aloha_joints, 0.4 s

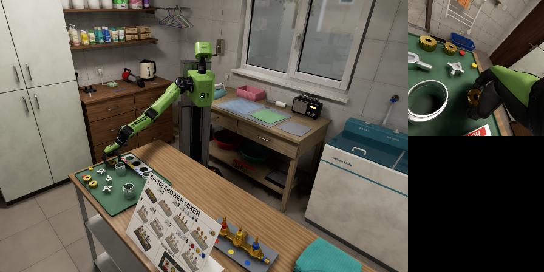R joints 42 49 45 -84 68, 470 -695 852, 0 0 -100, -18 -98 0, 53, tips 15 13 125, 24 81 125, 6 81 126, -10 40 66. Torso joints 637. Base. Camera 1922 -619 1775, -83 29 -47, 31 95 3
[0.737, 0.849, 0.791, -1.459, 1.179, 0.55, 0.015, 0.013, 0.125, 0.024, 0.081, 0.125, 0.006, 0.081, 0.126, -0.010, 0.040, 0.066, 0.637, 0.000, 0.000, 0.000]

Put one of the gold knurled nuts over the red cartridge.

[0.736, 0.850, 0.792, -1.459, 1.179, 0.39, 0.015, 0.020, 0.125, 0.024, 0.072, 0.125, 0.006, 0.070, 0.126, -0.010, 0.040, 0.065, 0.637, 0.000, 0.000, 0.000]
